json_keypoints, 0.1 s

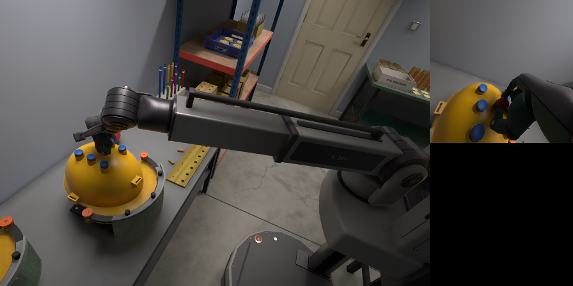R 797 306 290, 4 -2 -100, 91 -41 5, 4, tips 18 30 104, 18 65 105, 7 33 70, -8 29 64, -17 31 57. Base. Camera 395 671 782, 18 -74 -65, -91 -38 18
{"arm": {"points": [791.4, 308.0, 410.1, 785.7, 310.7, 289.7, 807.5, 300.9, 290.8], "thumb": [18.2, 29.7, 104.2], "index": [18.2, 64.7, 105.2], "middle": [6.9, 32.6, 69.8], "ring": [-7.8, 29.0, 64.2], "little": [-16.9, 31.2, 56.7]}, "base": [0.0, 0.0, 0.000]}

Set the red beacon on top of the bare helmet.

{"arm": {"points": [789.5, 307.1, 407.1, 785.6, 309.0, 286.8, 803.8, 300.8, 287.7], "thumb": [17.7, 34.3, 101.2], "index": [19.3, 57.5, 102.0], "middle": [6.9, 32.9, 69.5], "ring": [-8.1, 29.3, 62.4], "little": [-16.3, 31.0, 58.1]}, "base": [-0.1, -0.2, 0.000]}
